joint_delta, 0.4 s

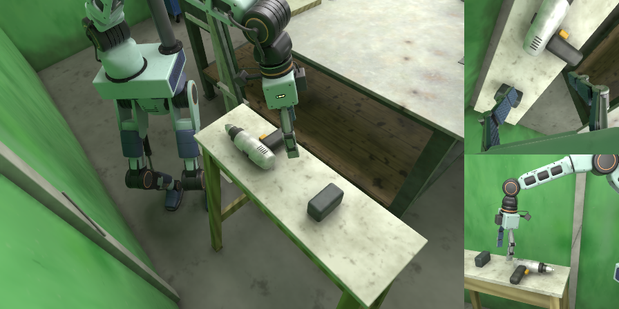R joints -50 42 15 70 -10 60 -29, 363 560 1001, 6 17 -98, -100 -5 -7, 112. Torso joints 342. Camera 837 547 1541, -60 -18 -78, -11 98 -14

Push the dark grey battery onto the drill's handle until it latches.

R477537433439518452703500
